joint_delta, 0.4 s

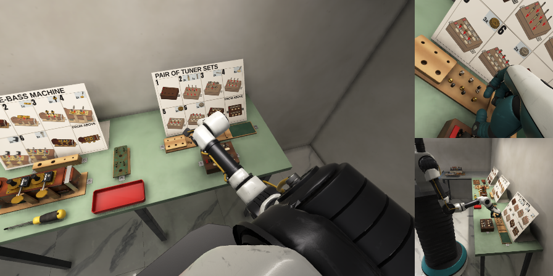R joints 7 17 90 4 -62 22, 488 -373 64, 1 -1 -100, 94 -34 1, 11, tips 17 28 106, 18 64 108, 6 44 74, -10 40 66, -22 39 60. Torso joints 451. Base. Head -38 52. Camera 50 -51 747, 49 -38 -78, -62 -79 0

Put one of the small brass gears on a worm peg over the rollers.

R544457443470527474498t501502500i500500500m500500500r500500500l501500500 B500500500
